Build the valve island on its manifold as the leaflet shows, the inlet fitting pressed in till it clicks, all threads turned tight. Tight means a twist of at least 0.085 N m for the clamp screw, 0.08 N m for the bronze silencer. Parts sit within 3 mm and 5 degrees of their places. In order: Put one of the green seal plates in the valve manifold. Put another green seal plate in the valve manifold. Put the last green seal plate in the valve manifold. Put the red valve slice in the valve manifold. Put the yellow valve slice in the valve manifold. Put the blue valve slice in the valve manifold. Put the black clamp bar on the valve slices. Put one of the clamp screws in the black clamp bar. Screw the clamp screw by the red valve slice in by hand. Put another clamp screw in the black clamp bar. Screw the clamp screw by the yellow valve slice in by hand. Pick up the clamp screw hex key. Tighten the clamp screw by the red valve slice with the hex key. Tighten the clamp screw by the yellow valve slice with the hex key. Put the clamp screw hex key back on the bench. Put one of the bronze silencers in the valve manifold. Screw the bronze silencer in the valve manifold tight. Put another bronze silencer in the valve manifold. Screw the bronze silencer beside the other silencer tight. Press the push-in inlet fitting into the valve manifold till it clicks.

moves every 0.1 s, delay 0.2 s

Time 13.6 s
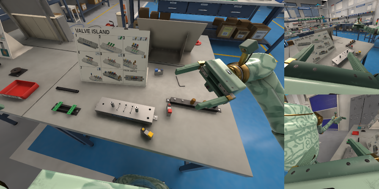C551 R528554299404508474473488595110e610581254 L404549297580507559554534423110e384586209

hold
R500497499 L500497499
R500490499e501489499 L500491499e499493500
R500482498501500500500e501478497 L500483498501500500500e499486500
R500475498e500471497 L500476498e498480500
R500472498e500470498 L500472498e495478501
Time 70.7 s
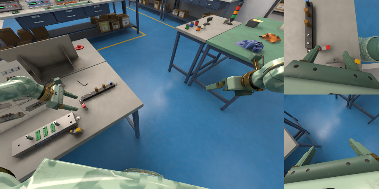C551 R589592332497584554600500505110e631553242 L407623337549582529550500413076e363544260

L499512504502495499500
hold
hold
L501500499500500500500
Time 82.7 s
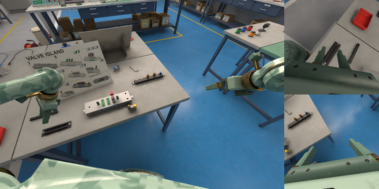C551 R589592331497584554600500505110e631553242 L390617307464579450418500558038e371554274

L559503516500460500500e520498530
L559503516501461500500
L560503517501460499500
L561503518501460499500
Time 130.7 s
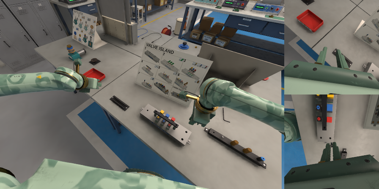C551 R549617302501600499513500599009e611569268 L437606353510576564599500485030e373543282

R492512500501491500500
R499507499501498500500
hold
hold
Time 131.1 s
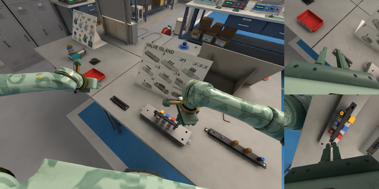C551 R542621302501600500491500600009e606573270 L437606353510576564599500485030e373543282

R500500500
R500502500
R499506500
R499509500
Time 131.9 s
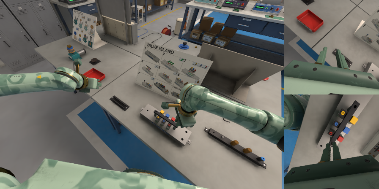C551 R542626302501600500492500600009e606576268 L437606353510576564599499485030e373543282

hold
R500501499
R500504500
R500506500
R500507500
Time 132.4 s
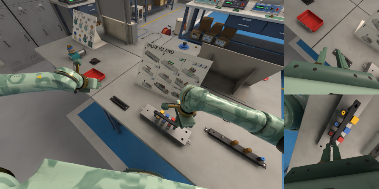C551 R542627303501600500492500600009e605576268 L437606353510576564599499485030e373543282

R500505499
hold
hold
R500501500
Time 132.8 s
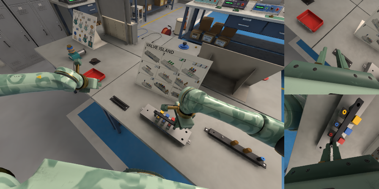C551 R542629302501600500492500600009e605578267 L437606353510576564599499485030e373543282

R500502500500504500500
R500502500500523500500
R500502500500544500500
R500502500500556500500
R500502500500558500500
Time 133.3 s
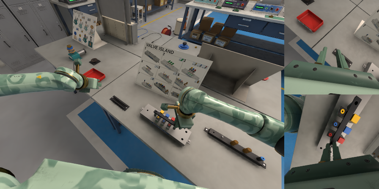C551 R542629303501600500514500599009e605577268 L437606353510576564599499485030e373543282

R500502500500559500500e500499500
R500502500500559500500
R500502500500559500500
R500502500500558500500
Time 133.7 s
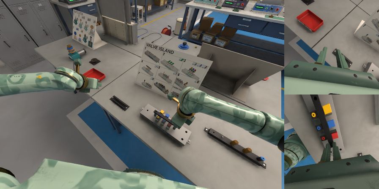C551 R542629303501600500582499557009e606575268 L437606353510576564599499485030e373543282

R500502500500559500500
R500502500500558500500e501500501
R500502500500559500500
R500502500500558500500
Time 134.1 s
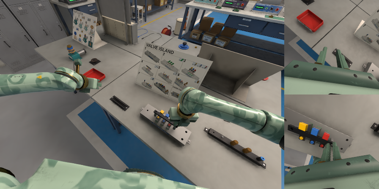C551 R542629303501600501597499477009e606574270 L437606353510576564599499485030e373543282

R500502500500559501500
R500502500500559500500
R500502500499559500500
R500502500500558500500e500500500
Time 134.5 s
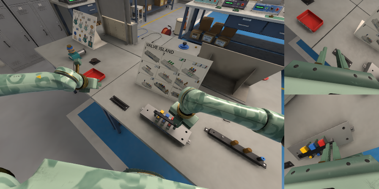C551 R542629303501600501548500412009e607571271 L437606353510576564599499485030e373543282

R500502500500559500500
R500502500500559500500
R500502500500559500500
R500502500500559500500
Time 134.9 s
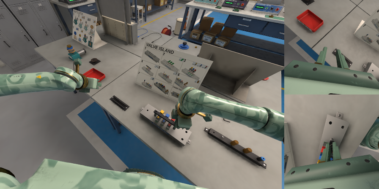C551 R543629303501600500467501406009e607570271 L437606353510576564599499485030e373543282

R500502500500559500500
R500502500500559501500e500500499
R500502500500559501500
R500502500500558500500
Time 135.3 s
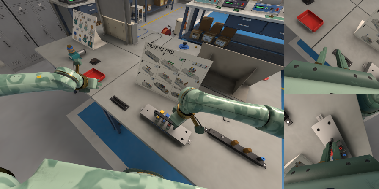C551 R542629302501600500408501462009e607569272 L437606353510576564599499485030e373543282

R500502500500558500500
R500502500500557500500
R500502500500551500500
R500502500500541500500e499502500
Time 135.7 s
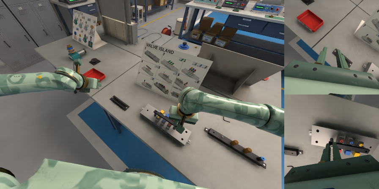C551 R542629302501600500410501543009e608567273 L437606353510576564599499485030e373543282

R500502500500524500500
R500502500500509500510
R500502500500502500506
hold
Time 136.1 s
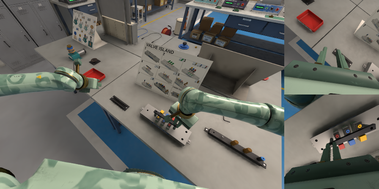C551 R542629302501600500440501580009e608567273 L437606353510576564599499485030e373543282

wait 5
R500500499
hold
hold
hold
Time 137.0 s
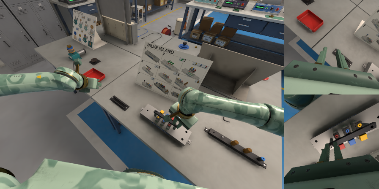C551 R542630302501600500440501580015e607567273 L437606353510576564599499485030e373543281

R500496500500477500500
R500493500500453500500
R500494499500442500500
R500497499500442500500
R500498500500443500500
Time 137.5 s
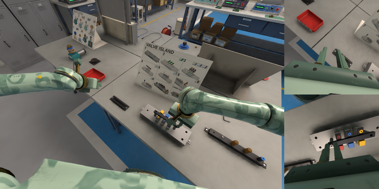C551 R542628302501600500408501539015e608567273 L437606353510576564599499485030e373543281

R500498500500443500500e499505497
R500499500500442500500
R500500499500442500500
R500500500500441500500
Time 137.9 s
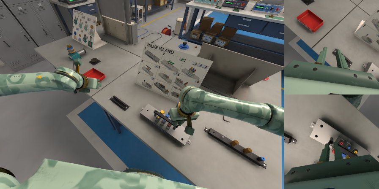C551 R542628302501600500405501468015e607569272 L437606353510576564599499485030e373543282

R500500500500443500500
R500500499500442500500e499507497
R500499499500442500500
R500499499501442500500
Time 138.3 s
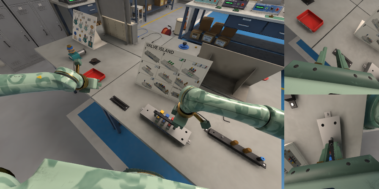C551 R542628302501600500461500408015e607571271 L437606353510576564599499485030e373543282

R500500500501441500500
R501500500500443500500
R500500500500442500500
R500500500500442500500e498507496
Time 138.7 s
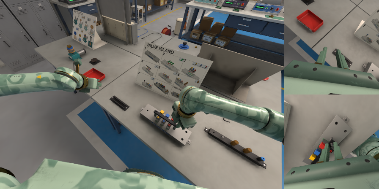C551 R542628302501600500542500409015e607572270 L437606353510576564599499485030e373543282

R500500500501443500500
R500500499501442500500
R500499499500442500500
R500499499500442500500
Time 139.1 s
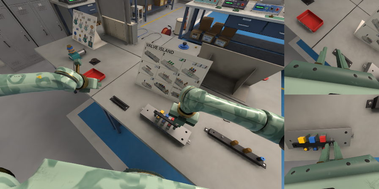C551 R542628303501600500596499471015e606575269 L437606353510576564599499485030e373543282

R500500500500443500500e498508496
R500500500500443500500
R500500500500442500500
R500500500500441500500
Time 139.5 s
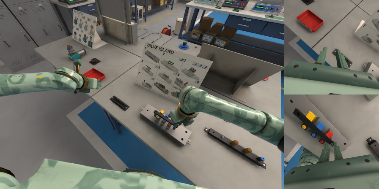C551 R542628302501600500586499552015e605577268 L437606353510576564599499485030e373543282

R500502499500443500500
R500503499500451501500
R500504500500460501500e498509494
R501502500500477500500
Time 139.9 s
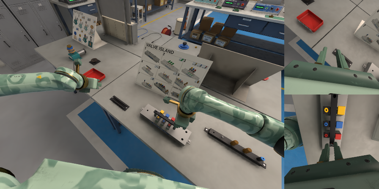C551 R542628302501600500520500598015e605579267 L437606353510576564599499485030e373543282

R500501499500491500485
hold
hold
R500500499
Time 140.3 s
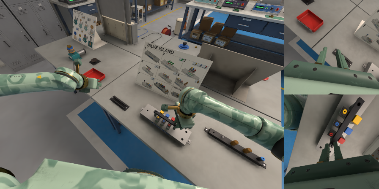C551 R542629302501600500491500600009e604580266 L437606353510576564599499485030e373543281

hold
hold
R500500499500523500500
R500500499500547500500
R500500499500558500500
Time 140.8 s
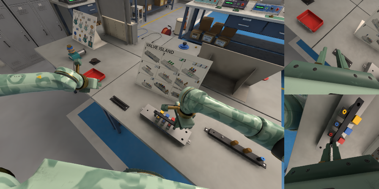C551 R542629302500600500514500599009e604580266 L437606353510576564599499485030e373543282

R500500499500557500500e501497502
R500500499500558500500
R500500500500558500500
R500500500499558500500
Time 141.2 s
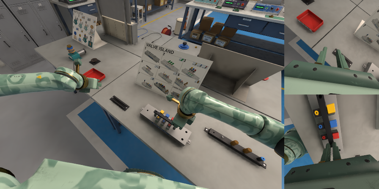C551 R542629302500600500582500557009e605578267 L437606353510576564599499485030e373543281

R500500500499558500500e500497502
R500500500500558499500
R500500500500558499500
R500500500500559500500
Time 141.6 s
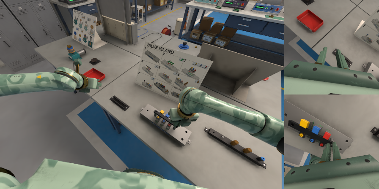C551 R542629302501600500597499477009e606576268 L437606353510576564599499485030e373543282

R500500499500558500500
R500500499500558500500e501498501
R500500499500557500500
R500500499500558500500
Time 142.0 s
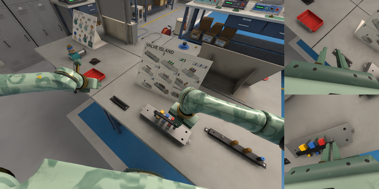C551 R542629302501600500557500418009e606574269 L437606353510576564599499485030e373543281

R500500499499558500500
R500500499499558500500e500498501
R500500499500558500500
R500500499500558500500
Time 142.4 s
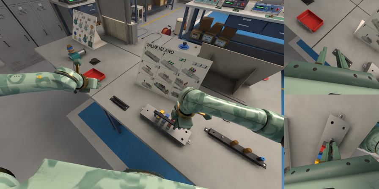C551 R542629302501600500476500403009e607573270 L437606353510576564599499485030e373543281

R500500499500558500500
R500500499499558501500
R500500499500558501500
R500500499500557500500e501499501
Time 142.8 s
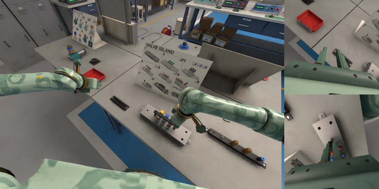C551 R542629302501600500412501453009e607571271 L437606353510576564599499485030e373543282

R500500499499557500500
R500500499499558500500
R500500499500557500500
R500500499500551500500
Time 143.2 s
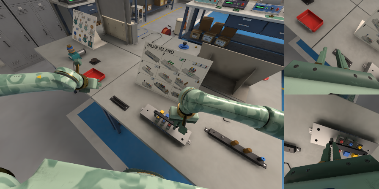C551 R542629302501600500406501534009e607569271 L437606353510576564599499485030e373543281

R500500499500540500500e500500499
R500500499500523500500
R499500499500509500510
R499500499500501500506
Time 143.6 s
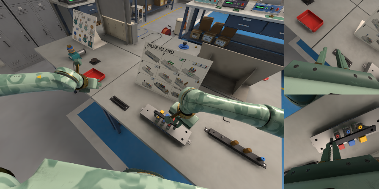C551 R542629302501600500440501580009e607569272 L437606353510576564599499485030e373543282

hold
hold
hold
hold
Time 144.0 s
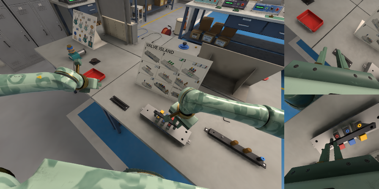C551 R542630302501600500440501580015e607569272 L437606353510576564599499485030e373543282

R501497500500477500500
R501494500500454500500
R500495500500442500500
R500498500500441500500
R500500500500441500500
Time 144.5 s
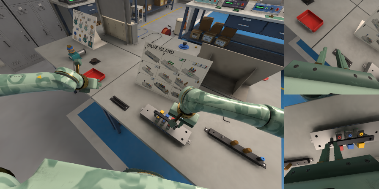C551 R542628302501600500408501540015e607568272 L437606353510576564599499485030e373543282

R500499500500442500500e499507497
R500499499500443500500
R500500499500442500500
R500500500500442500500
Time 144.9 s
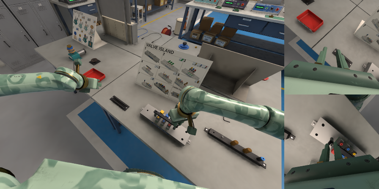C551 R542628302501600500409501458015e607571271 L437606353510576564599499485030e373543282

R500500500500442500500
R500500499500443500500
R500500499500442500500e499507496
R500500500500441500500
